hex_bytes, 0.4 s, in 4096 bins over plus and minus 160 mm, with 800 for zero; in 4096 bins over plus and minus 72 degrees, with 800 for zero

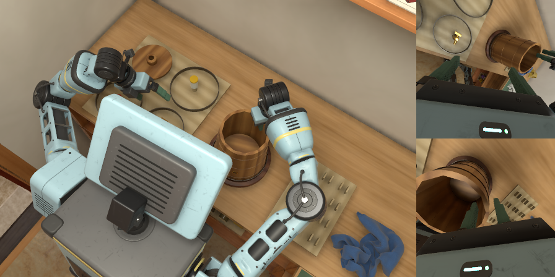R 199 1157 509, 5 100 1, 96 -6 26, 36. L -179 1096 583, 48 87 -3, 84 -48 -27, 110. Base. Camera 2292, 0 93 37, 100 0 0

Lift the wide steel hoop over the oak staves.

80880C63A800800800ACD68DB08B1B800800800000800800800
